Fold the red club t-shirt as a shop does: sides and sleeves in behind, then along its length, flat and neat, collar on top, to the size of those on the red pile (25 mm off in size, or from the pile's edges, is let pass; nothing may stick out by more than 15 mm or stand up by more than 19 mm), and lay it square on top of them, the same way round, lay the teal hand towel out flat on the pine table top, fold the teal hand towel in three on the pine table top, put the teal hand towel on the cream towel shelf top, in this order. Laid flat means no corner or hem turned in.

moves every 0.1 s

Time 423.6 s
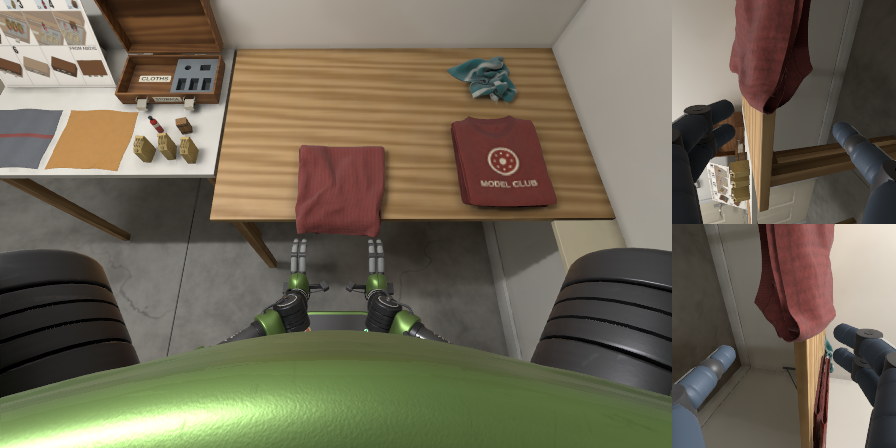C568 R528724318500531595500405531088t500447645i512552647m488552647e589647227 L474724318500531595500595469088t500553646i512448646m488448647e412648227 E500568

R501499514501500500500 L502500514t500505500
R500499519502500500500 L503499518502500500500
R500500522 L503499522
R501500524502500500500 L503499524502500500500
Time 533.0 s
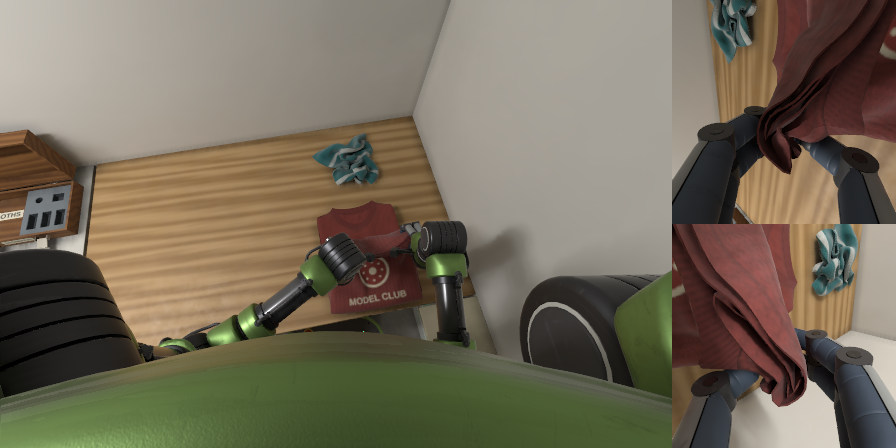C568 R550704324488577563486436576002t500490646i512509648m488510647e556650214 L499704315488577563514564424000t500510645i512494647m488495647e435655239 E500568

B513503500
hold
hold
hold
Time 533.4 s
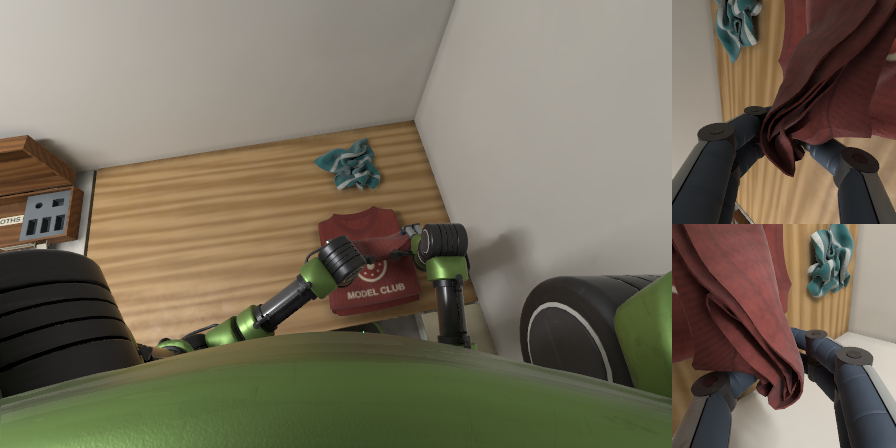C568 R550703325488576563486436575002t500490646i512509648m488510647e556650217 L499703315488576564514565425000t500510645i512494647m488495647e434655242 E500568

hold
hold
hold
hold
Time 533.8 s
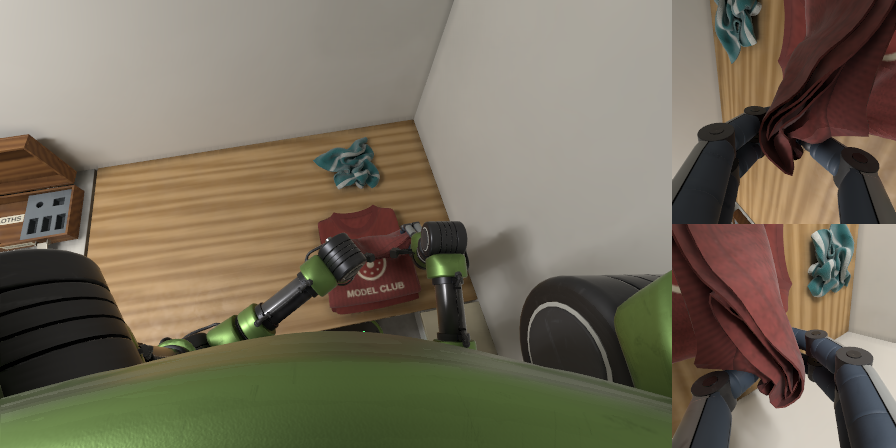C568 R550704325488577563486436575002t500490646i512509648m488510647e556650217 L499704316488576563514564425000t500510645i512494647m488495647e434655241 E500568

hold
hold
hold
hold
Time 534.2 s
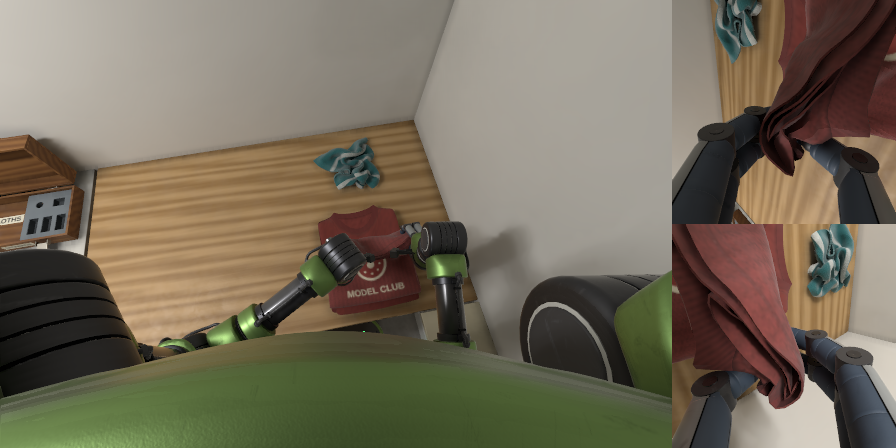C568 R550703326488577563486436575002t500490646i512509648m488510647e556650218 L499704316488576564514565425000t500510645i512494647m488495647e434655242 E500568

hold
hold
hold
hold
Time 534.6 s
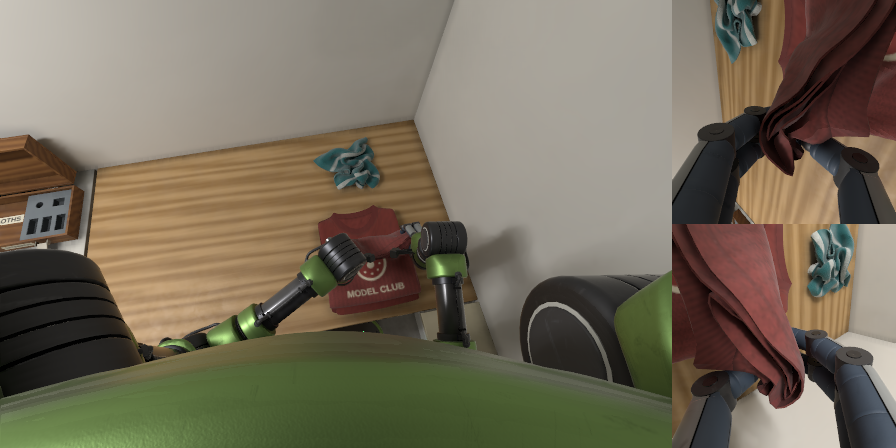C568 R550704326488577563486436575002t500490646i512509648m488510647e556650217 L499704316488576563514564425000t500510645i512494647m488495647e434655242 E500568

hold
hold
hold
R499505503497500499500 L499505503497500499500
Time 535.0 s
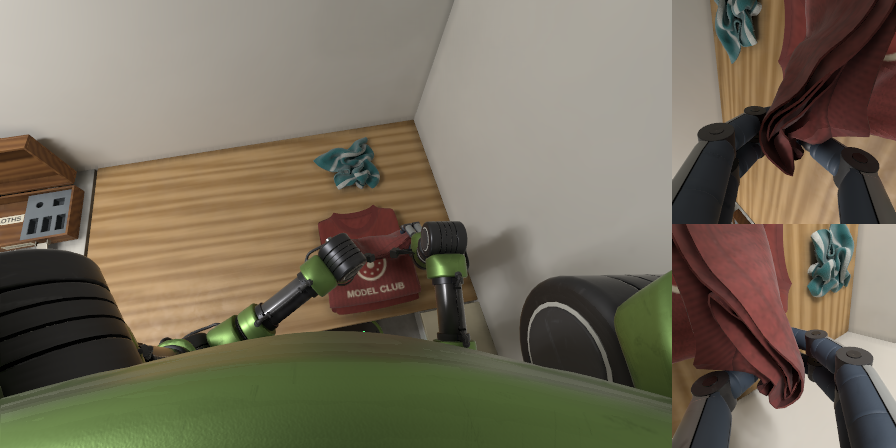C568 R550704326488577563486436575002t500490646i512509648m488510647e556650218 L499704316488576563514565425000t500510645i512494647m488495647e434655242 E500568

R499512507494500499500 L499512507494500499500
R498521512490500498500 L498521512490500498500
R498528515487500498500 L498527516487500498500
R497532518484500497500 L497533518484500497500
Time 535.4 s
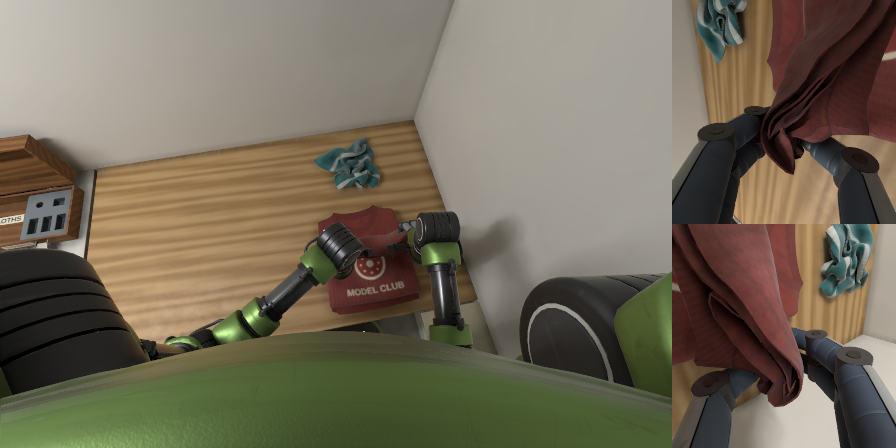C568 R549710329490583555485444581002t500490647i512509648m488510647e556653227 L498710319490583555515556419000t500510646i512494647m488495647e438656244 E500568

R497535519483500497500 L497535520483500497500
R497534519482500496500 L496535519482500497500
R497533517482500497500 L496533517482500497500
R497531516482500497500 L497531515483500496500
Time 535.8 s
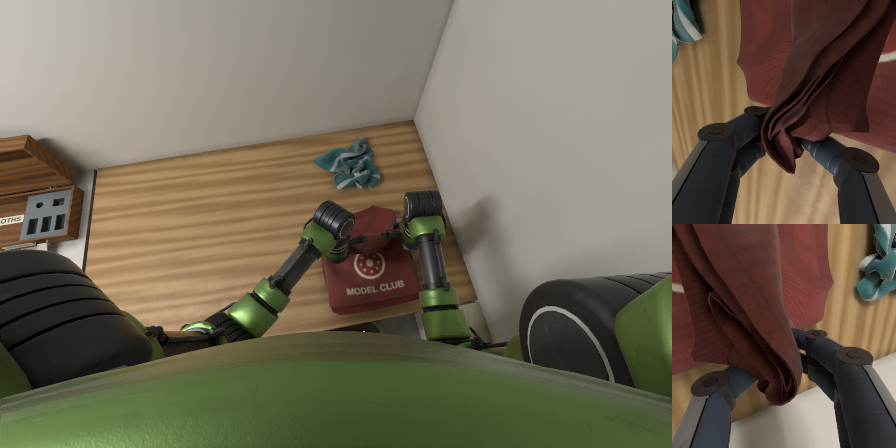C568 R548723335493593536483463591002t500490647i512509648m488509647e555656245 L497723325493593536517537409000t500510646i512494647m488495647e447656252 E500568

R497529514483500497500 L497529514484500497500
R497526512485500497500 L497526512485500497500
R497522510486500497500 L498522511486500497500
R498517507489500498500 L498517507489500498500
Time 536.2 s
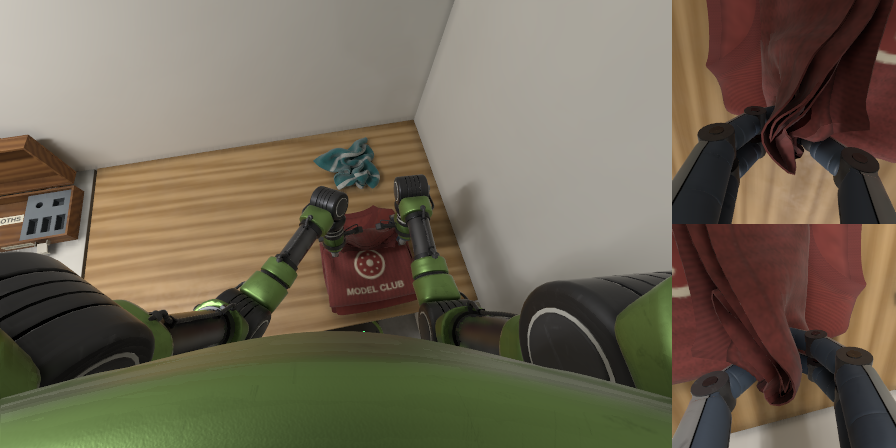C568 R548733339497598518482482597002t500489647i512509647m488509647e554656262 L496733330497598518518518403000t500510646i512494646m488495647e453655264 E500568

R499511505492500498500 L498512505492500499500
R499506502495500499500 L499507501495500499500
L499502500
hold
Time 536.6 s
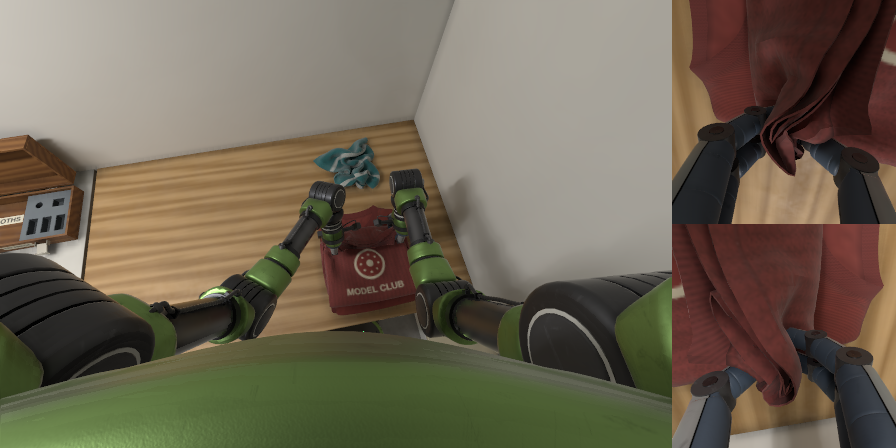C568 R547736340498599510482490598002t500489647i512508647m488509647e553654269 L496736331498599510519510402000t500510646i512495646m488495647e455654269 E500568

hold
L500500499
R500500499
hold
